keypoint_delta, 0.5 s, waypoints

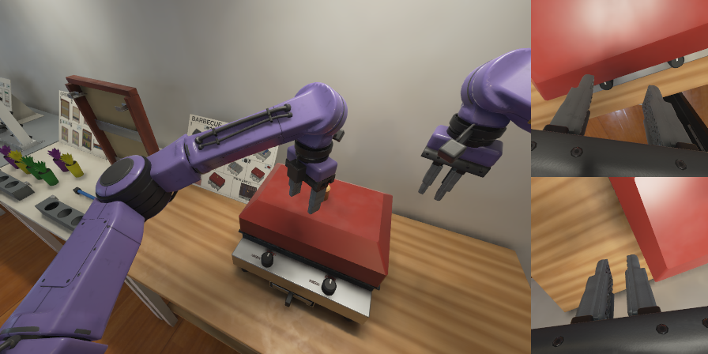R 342 317 327, 0 100 0, -76 0 65, 18. L 88 368 351, 0 100 0, 56 0 -83, 54. Base. Camera 1443, 0 65 76, 100 0 0

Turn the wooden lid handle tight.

done
